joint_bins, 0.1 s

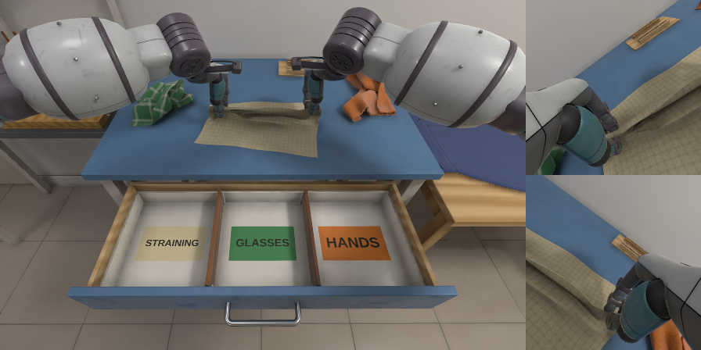R joints 105 43 -76 102 48 -74 57, 830 -136 173, 0 0 -100, 100 5 0, 0, tips 21 49 151, 31 65 154, 6 63 153. L joints 111 42 -85 100 51 -69 60, 834 119 162, 0 0 -100, -100 7 0, 0, tips 22 -48 152, 29 -68 154, 6 -67 153. Torso joints 378. Base. Head 0 50. Camera 231 0 598, 64 0 -77, 0 -100 0

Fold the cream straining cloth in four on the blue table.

128 128 128 128 128 128 128 0 128 128 128 128 128 128 128 128 128 128 128 128 128 128 128 128 0 128 128 128 128 128 128 128 128 128 128 128 128 128 128 128
